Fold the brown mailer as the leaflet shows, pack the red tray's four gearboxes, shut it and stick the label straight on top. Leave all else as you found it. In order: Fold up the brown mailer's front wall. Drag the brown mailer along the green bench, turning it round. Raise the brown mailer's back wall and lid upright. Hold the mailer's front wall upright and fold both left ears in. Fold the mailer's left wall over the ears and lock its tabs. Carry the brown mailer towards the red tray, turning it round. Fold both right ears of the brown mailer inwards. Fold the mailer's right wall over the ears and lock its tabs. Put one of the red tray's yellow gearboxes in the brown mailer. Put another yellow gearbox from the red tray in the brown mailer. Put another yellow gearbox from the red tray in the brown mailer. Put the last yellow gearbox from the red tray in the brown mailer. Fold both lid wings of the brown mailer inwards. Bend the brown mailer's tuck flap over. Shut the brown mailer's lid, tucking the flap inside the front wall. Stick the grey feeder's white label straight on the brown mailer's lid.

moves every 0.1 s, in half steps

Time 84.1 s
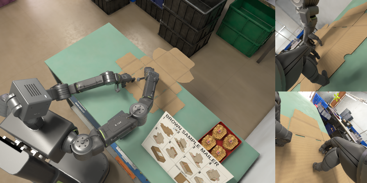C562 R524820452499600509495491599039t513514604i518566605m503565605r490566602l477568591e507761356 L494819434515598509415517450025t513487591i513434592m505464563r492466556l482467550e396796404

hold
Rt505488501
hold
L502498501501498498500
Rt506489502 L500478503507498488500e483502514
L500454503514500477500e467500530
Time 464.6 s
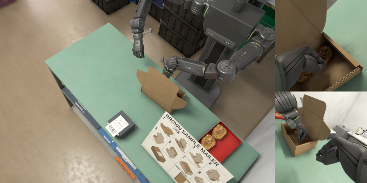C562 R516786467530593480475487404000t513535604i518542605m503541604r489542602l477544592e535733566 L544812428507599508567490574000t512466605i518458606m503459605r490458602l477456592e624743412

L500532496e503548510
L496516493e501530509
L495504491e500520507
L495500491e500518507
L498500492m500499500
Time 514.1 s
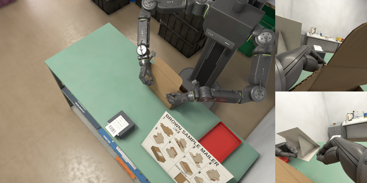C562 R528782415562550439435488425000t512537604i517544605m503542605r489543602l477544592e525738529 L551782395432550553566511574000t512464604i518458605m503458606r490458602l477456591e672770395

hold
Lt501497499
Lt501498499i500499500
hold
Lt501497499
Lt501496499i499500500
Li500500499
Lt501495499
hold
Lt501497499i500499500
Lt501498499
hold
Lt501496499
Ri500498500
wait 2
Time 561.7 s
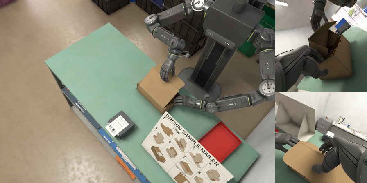C562 R555779423521593470430493429048t512507604i518567605m503567605r489568602l477570592e532764519 L571805396444581519577559474027t513480604i517441606m503441605r489441602l477439592e675745385

R502496503t500495500e488472503
R501502502t500498500i500506500m500505500r500505500l500503500e492482502
R500504500t500501500m500504500r500504500e494484501 Li499515495
R501506502t500499500i500505500m500505500r500507500l500504499e495486503
R500506500t500499500i500503500m500503500e495486503
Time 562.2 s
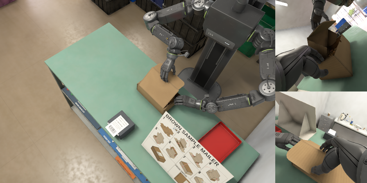C562 R556779424525593472431497428059t513503604i518575605m503574605r489575602l477575592e530760519 L571805396444581519577559474026t513480604i517441605m503442605r489441602l477439592e675745385

R501512497495500508500t500496500i500504500m500504500r500506500l500505498e494486506 Li500516496
R498520497490500518500t500498500i500502500m500502500r500501500l500502499e495490508
R497524495485502525500t500498500l500502499e497500511
R495524496483502529500t500501500i500499500m500499500r500497500l499500500
R497520495483502529500l499501500 Li499516496
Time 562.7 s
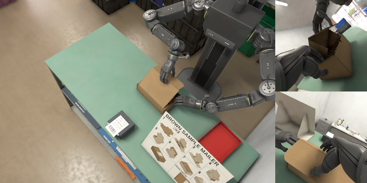C562 R555782423516593467431486429066t513499604i518578605m503578605r489579602l477577591e529758521 L571805396444581519577559474027t513480604i518441605m503441605r489441602l477439592e675745385

R497518495481500527500t500504500
R497512495486500520500t499505501
hold
Rt499505501
Rt499506500
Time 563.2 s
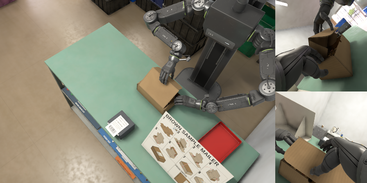C562 R554784422501591458434469431065t513499605i518577605m503577605r489577602l476578591e530762522 L571805396444581519577559474027t513480604i518441605m503442605r489441602l477439592e675745385

hold
Rt499506500
hold
Rt499505501
R499502498498500501500i500498500m500498500r500498500l500499501 Li500517495
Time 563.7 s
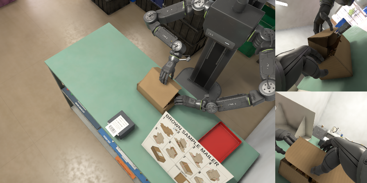C562 R554784422501591458434469431063t513502605i518577605m503577605r489577602l476578591e530762522 L571805396444581519577559474027t513480604i518441605m503442605r489441602l477439592e675745385

R495508496493502509500t500507500i500496500
R489514493489502516500t501516500i500492501m500496500r500496500l500497501
R488518491488504523500t502532496i499485500m500493500 Li499517495
R489520490489504525500t501523498i499490500m500495500r500496500l500496501
R493524492491506528500t500515498i500491499m500494500r500494500l500494500
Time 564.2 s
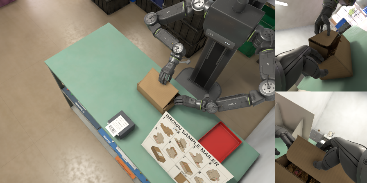C562 R552787421489587452438456435037t514518604i518567605m503570605r489572602l477573592e532765522 L571805396444581519577559474026t513480604i517441605m503441605r489441602l477439592e675745385

R496526493491508528500t498504499m500494499r500489500l500490500
R498522497495506522500t498501500i500495500m500495500r500490500l500491500
Rt498502499
Rt498505499r500499500
Ri500499500
hold
R497504499t498503500i500501500m500501500
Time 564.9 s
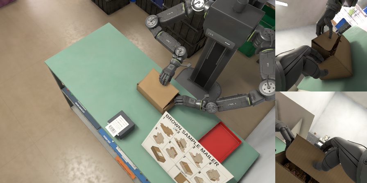C562 R552789420477583449442447439036t514515604i518563605m503565605r489563602l477563592e534769521 L571805396444581519577559474026t513480604i517441605m503441605r489441602l477439592e675745385

R500510500498500504500t498501500
R502518503495500508500
R503522505492500510500t498500500m500501500
R503524505490500511500i500501500
R505526504490500511500e509514507
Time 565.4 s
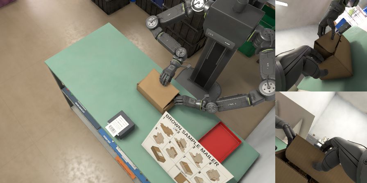C562 R552792421474580446444442441039t515513604i518564605m503566605r489563602l477563592e535771522 L571805396444581519577559474026t513480604i517441605m503441605r489441602l477439592e675745385

R505524504492500510500t498501500
R505520504497502507500t498499500i500503500m500502500r500502500l500503500
R505516504501502502500r500504500l500505500
R505512504504502500500t498493500i500508500m500507500r500510500l500512499
R506508506505502497500t498498500i500503500m500502500r500505500l500506499
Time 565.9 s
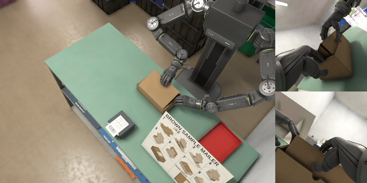C562 R554796422470578445446439443047t514509605i518568605m503569605r489568602l477569592e536773522 L571805396444581519577559474026t513480604i517441605m503441605r489441602l477439592e675745385

R504506507t498493500i500506500m500506500r500508500l500507499
R506506506504500495500t497497500i500502500m500502500r500503500l500503500
R506504506505500497500t499493500i500507500m500506500r500507500l500504499
R509506507508502498500t499492500l500503499e506510499
R511510510507502496500t499490499m500504500e511518503
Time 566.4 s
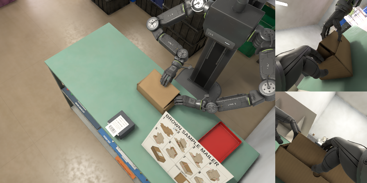C562 R555797423472580447444442441056t513507605i518576606m503576605r489576602l477576591e536773522 L571805396444581519577559474026t513480604i517442605m503441605r489441602l477439592e675745385

R514518512508502493500t499490499e514524508
R518526515509502492500t499487499e520528509
R521530515511502491500t500494499i499498500e523532507
R521534515513502490500t500502500m500497500r501498500e521528508
R517538513511500491500e514520508
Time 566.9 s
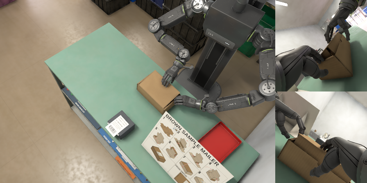C562 R558802426476586454440450438069t512498604i517579605m503581605r489579602l477578591e540779524 L571805396444581519577559474026t513480604i517442605m503441605r489441602l477439592e675745385

R510532508t500503500i500498500m501496500
R505524504m501496500r500499500
R501514502m500495500
R501508502i500501500m500495500
Rm500495500 Li500516496
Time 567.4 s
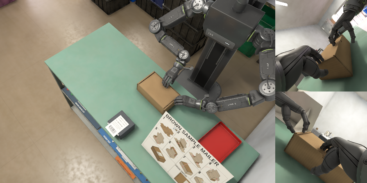C562 R560807427477587456439452437064t512501604i517577605m504579605r490578602l477578591e542781525 L571805396444581519577559474026t513480604i517442605m503441605r489441602l477439592e675745385

hold
hold
R500492500m499495500 L501494502
R500478500t500504500i500497500r500497500l500497501 L503476501498496497500
R502460499t500510500i500491500m500491500r500492500l500492501 L509464499501484497500
R503448501t500514500i500488500m500489500r500488500l500488501e508508498 L517458497506470499500
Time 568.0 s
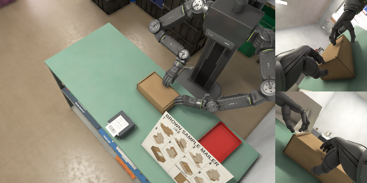C562 R559805427478587457439453436060t512503604i517576605m503575605r490576602l477575592e541780525 L571803396445582518578558475020t513480604i518454603m503441605r489441602l477439592e677743384

R504442502496500505500t500507500i500492500m500492500r500492500l500494500e527532507 L522458498510460501500i500490503
R500444504491502512500t501512499i500494500m500497500r500494500l499497498e540544513 L524460497513456502500i500486504
R493446504483502522500t500500501i500498500m500499500r500498500l499505499e538542517 L526462496512454500500i500487503
R484450505476504531500t500501500i500498500m500499500r500497500l500499499e532532523 L525464495512454500500
R476456507472504535500t501518496i500489498m500493499l500498500e527526530 L525464492510454501500i500497500
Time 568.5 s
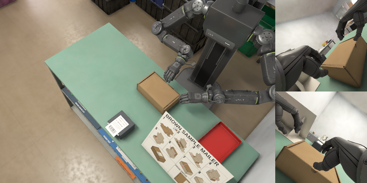C562 R559793427471583452443445440037t513515605i517565605m503566605r490565602l477568592e547787527 L575794395442581507581558504025t513480604i518443605m503441605r489441602l477439592e693760389

R470460509471504536500t500501500i500498500m500498500l500499500e526522536 L524464490511452503500
R466464509471504536500t501508499i500496500m500497500l500499500e525518538 L523464491511452503500
R460466508471504536500t499491502i500504501m500501501e523516538 L524464493512456500500
R459470509471504536500e513506534 L531464489513472487500
R460474508474504534500e505500527 L538468486515492475500
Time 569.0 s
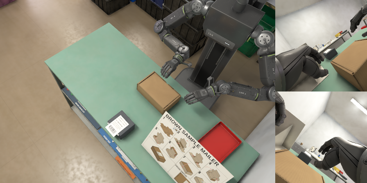C562 R550783429449558437461419457031t512519605i517561605m503563605r490563602l477565592e552791535 L581786392443582495575554537026t513480604i518441605m503441605r489441602l477439592e698772396

R474482507482502525500 L545470485518508464500
R486490504 L549472485517514459500
R497496502496500505500 L551470484519514458500
L551470484519514458500
L549470485521514457500
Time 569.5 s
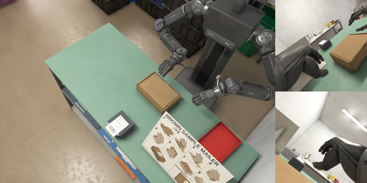C562 R546780429443547433469412464034t512516605i517562605m503563606r490563602l477565592e552790538 L592780389469595510589526537026t513480604i518441605m503441605r489441602l477439592e701755389

L549472485521516457500
L549472485522516459500
L545474485520514460500
L532480490514510473500
hold
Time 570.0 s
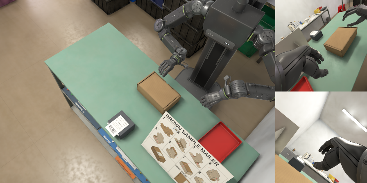C562 R546780429443547433469412465034t512516605i517562605m503563606r490563602l477565592e552790538 L603775386499597526596494529026t513480604i518441605m503441605r489441602l477439592e699747386

hold
hold
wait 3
R502498503
hold
hold
